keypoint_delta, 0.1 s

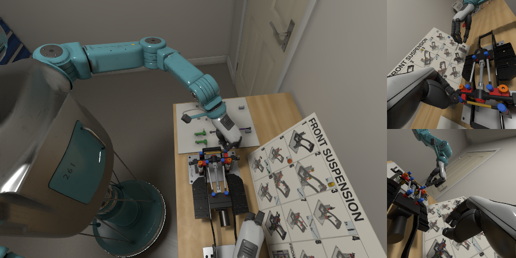R 127 587 79, 36 82 43, 32 -55 78, 12, tips 15 33 124, 21 60 125, 4 60 125. L 81 598 319, 3 100 -4, -76 4 65, 0, tips 15 -41 124, 18 -50 125, 7 -43 71. Base. Camera 732, -5 83 55, 100 6 0

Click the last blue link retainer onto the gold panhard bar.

R500500500501498503499502497t500500499i500500500m500500500 Lt501487496i501511496m500500498
